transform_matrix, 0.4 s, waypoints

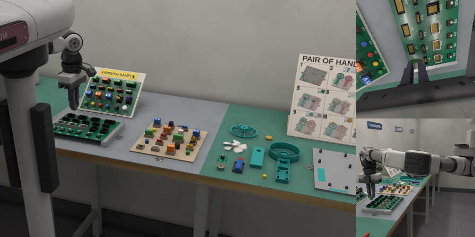R 729 83 877, -1 0 -100, -100 3 1, 12. Camera -449 -550 1427, 89 19 -41, 23 -97 5
matrix: -0.033 -0.999 -0.013 0.729 -0.999 0.033 -0.001 0.083 0.001 0.013 -1.000 0.877; gripper: 0.012

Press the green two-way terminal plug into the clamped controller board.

matrix: -0.034 -0.999 -0.011 0.737 -0.999 0.034 0.002 0.101 -0.002 0.011 -1.000 0.867; gripper: 0.000
